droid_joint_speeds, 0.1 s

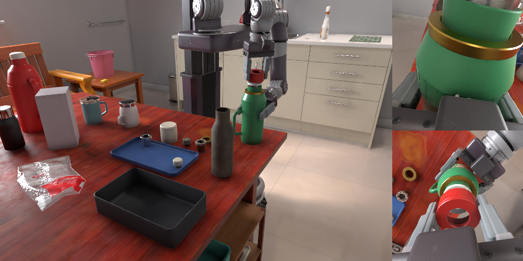R joints 18 19 32 105 3 30 -168, 362 -284 1003, -9 6 -99, 56 83 0, 58. L joints -43 85 23 58 -48 -68 10, 360 -298 862, 3 -98 -22, -100 -3 0, 86. Torso joints 811. Base. Camera 894 -1172 1252, -62 66 -41, 74 67 -3

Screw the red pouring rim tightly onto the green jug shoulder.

[0.00, 0.05, 0.04, -0.02, 0.01, -0.07, -0.01, 0.49, 0.00, 0.00, 0.00, 0.00, 0.00, 0.00, 0.00, 0.22, 0.000, 0.000, 0.000, 0.00]
